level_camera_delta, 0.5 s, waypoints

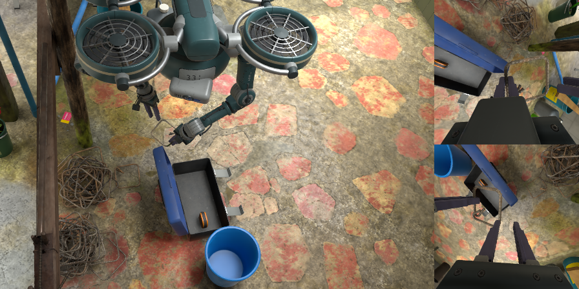R -52 1576 1128, 25 97 -5, -83 24 50, 30. L 34 1632 1041, -37 90 23, -73 -43 53, 7. Camera 2140, 12 84 54, 99 -14 0

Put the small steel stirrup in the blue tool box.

R487492589500500500500 L578474474479544482493
